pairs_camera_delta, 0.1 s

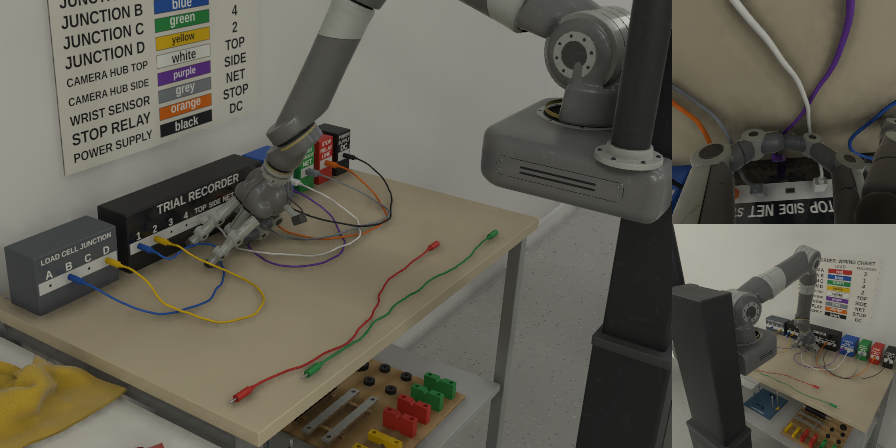R -184 34 1809, -39 73 57, -65 22 -73, 0, tips 0 -12 158, 30 122 159, 0 7 160, -30 121 160. Base. Camera 761, 3 -92 -40

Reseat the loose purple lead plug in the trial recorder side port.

position x=+1 y=+1 z=+0 rotation rx=+0.4 ry=+0.1 rz=-0.3 thumb thumb_x=+0 thumb_y=+8 thumb_z=-6 index index_x=+0 index_y=-8 index_z=+6 middle middle_x=+0 middle_y=-15 middle_z=-9 ring ring_x=+0 ring_y=-8 ring_z=+7 | base forward=+0 left=+0 turn_left=+0.0
